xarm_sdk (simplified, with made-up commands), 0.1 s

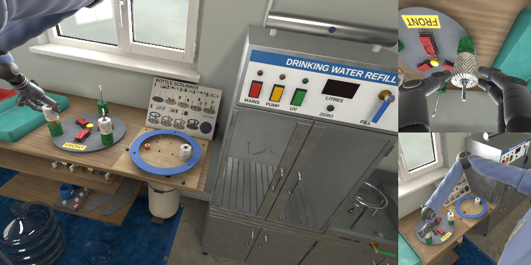R 784 67 176, 47 -9 -88, 19 98 0, 58, tips 0 -41 176, 15 39 178, -15 39 178. Base. Camera -155 -596 760, 82 -8 -57, -1 -99 11
arm.set_servo_cartesian([784.2, 67.2, 176.0, -179.9, 28.6, 169.2])
arm.set_gripper_position(323)
arm.move_thumb(0.0, -41.5, 176.3)
arm.move_index(15.2, 38.5, 177.6)
arm.move_middle(-15.2, 39.1, 178.2)
base.move(0.0, 0.0, 0.0)

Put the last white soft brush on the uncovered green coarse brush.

arm.set_servo_cartesian([784.3, 67.0, 176.2, -179.9, 28.6, 169.2])
arm.set_gripper_position(363)
arm.move_thumb(0.0, -44.7, 176.3)
arm.move_index(15.2, 42.6, 177.6)
arm.move_middle(-15.2, 43.3, 178.2)
base.move(0.1, 0.0, 0.0)
